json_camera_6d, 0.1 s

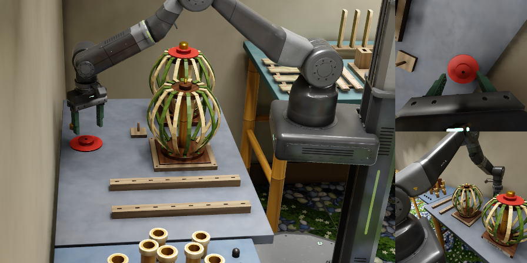R -329 -16 1978, -4 89 46, -74 28 -61, 72. Base. Camera 1742, 5 -88 -46
{"arm": {"position": [-0.329, -0.016, 1.978], "rotation": [0.669, 0.369, -0.645, -0.742, 0.280, -0.610], "gripper": 0.072}, "base": [0.000, 0.000, 0.000]}

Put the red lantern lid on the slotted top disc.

{"arm": {"position": [-0.337, 0.007, 1.990], "rotation": [0.671, 0.374, -0.641, -0.740, 0.275, -0.614], "gripper": 0.072}, "base": [0.000, 0.000, 0.000]}
